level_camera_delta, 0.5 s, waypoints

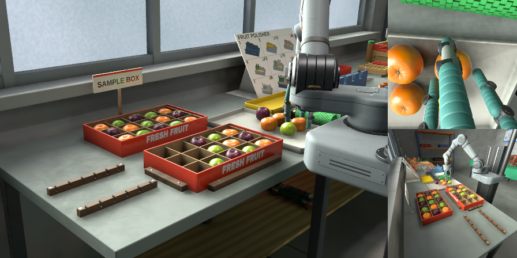R 361 461 1427, 0 100 -1, 100 1 8, 65. Base. Camera 497, 0 33 95, 100 -1 0

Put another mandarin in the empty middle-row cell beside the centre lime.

R500501500500500500486 B500501500
